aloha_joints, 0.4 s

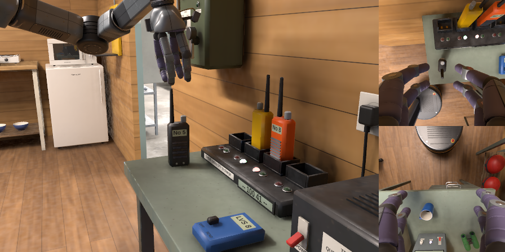R joints 92 26 -83 99 93 -98 -17, 617 17 282, 0 0 -100, 0 100 0, 151, tips 22 -87 176, 22 87 176, -22 87 176, -22 -87 176. L joints -46 59 73 99 -118 110 -32, 349 712 255, 2 16 -99, 99 -11 0, 56, tips 22 38 176, 22 -37 176, -22 -38 176, -22 37 175. Torso joints 665. Camera 1254 396 364, -90 35 -25, 37 93 -1
[-0.797, 1.028, 1.272, 1.732, -2.055, 1.912, -0.561, 0.37, 0.022, 0.038, 0.176, 0.022, -0.037, 0.176, -0.022, -0.038, 0.176, -0.022, 0.037, 0.175, 1.603, 0.446, -1.446, 1.723, 1.621, -1.703, -0.289, 1.00, 0.022, -0.087, 0.176, 0.022, 0.087, 0.176, -0.022, 0.087, 0.176, -0.022, -0.087, 0.176, 0.665]

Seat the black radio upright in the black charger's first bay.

[-0.807, 0.987, 1.202, 1.730, -2.074, 1.823, -0.579, 0.37, 0.022, 0.037, 0.175, 0.022, -0.038, 0.176, -0.022, -0.038, 0.175, -0.022, 0.038, 0.175, 1.603, 0.445, -1.446, 1.722, 1.621, -1.703, -0.289, 1.00, 0.022, -0.087, 0.176, 0.022, 0.087, 0.176, -0.022, 0.087, 0.176, -0.022, -0.087, 0.176, 0.665]
